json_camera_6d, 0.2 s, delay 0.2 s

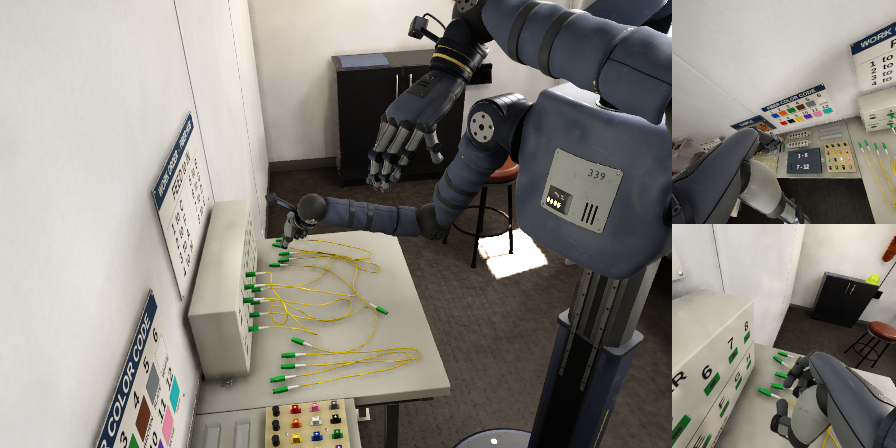R -147 54 1393, -40 78 49, 2 -53 85, 8, tips 18 31 106, 18 63 108, 6 44 74, -10 40 66, -21 39 59. L 103 -84 722, 5 85 53, 84 -32 44, 96, tips 15 12 123, 21 -106 124, 4 -106 125, -13 -107 122, -28 -104 102. Base. Camera 1787, -5 -85 -53
{"right": {"position": [-0.147, 0.054, 1.393], "rotation": [-0.917, -0.345, -0.198, 0.016, -0.529, 0.849], "gripper": 0.008, "thumb": [0.018, 0.031, 0.106], "index": [0.018, 0.063, 0.108], "middle": [0.006, 0.044, 0.074], "ring": [-0.010, 0.040, 0.066], "little": [-0.021, 0.039, 0.059]}, "left": {"position": [0.103, -0.084, 0.722], "rotation": [-0.541, -0.425, 0.726, 0.839, -0.320, 0.439], "gripper": 0.096, "thumb": [0.015, 0.012, 0.123], "index": [0.021, -0.106, 0.124], "middle": [0.004, -0.106, 0.125], "ring": [-0.013, -0.107, 0.122], "little": [-0.028, -0.104, 0.102]}, "base": [0.000, 0.000, 0.000]}

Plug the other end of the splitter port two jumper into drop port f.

{"right": {"position": [-0.154, 0.081, 1.456], "rotation": [-0.917, -0.354, -0.183, 0.036, -0.530, 0.847], "gripper": 0.008, "thumb": [0.018, 0.030, 0.107], "index": [0.018, 0.063, 0.108], "middle": [0.006, 0.044, 0.074], "ring": [-0.010, 0.040, 0.066], "little": [-0.021, 0.039, 0.059]}, "left": {"position": [0.103, -0.084, 0.723], "rotation": [-0.541, -0.424, 0.726, 0.839, -0.321, 0.439], "gripper": 0.096, "thumb": [0.015, 0.012, 0.123], "index": [0.021, -0.106, 0.124], "middle": [0.004, -0.106, 0.125], "ring": [-0.013, -0.107, 0.122], "little": [-0.028, -0.104, 0.102]}, "base": [0.000, 0.000, 0.000]}
